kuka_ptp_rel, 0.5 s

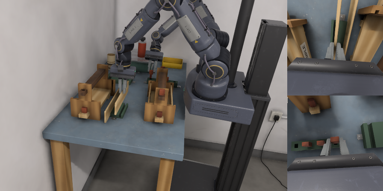R joints 51 48 37 107 -16 42 76, 407 -203 83, -4 62 -78, 100 8 2, 23. L joints -1 38 0 105 -31 43 -60, 460 201 120, 0 0 -100, 100 9 0, 7. Torso joints 590. Base. Camera 128 1218 647, 19 -87 -46, -97 -25 7

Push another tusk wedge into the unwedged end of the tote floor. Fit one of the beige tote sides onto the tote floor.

R: PTP_REL {A1 -18.40, A2 -4.56, A3 -6.33, A4 0.25, A5 -7.83, A6 -12.01, A7 16.70}
R: GRIP(0.0)
L: PTP_REL {A1 -2.94, A2 2.66, A3 3.14, A4 -20.83, A5 3.88, A6 18.94, A7 -4.21}
L: GRIP(0.0)
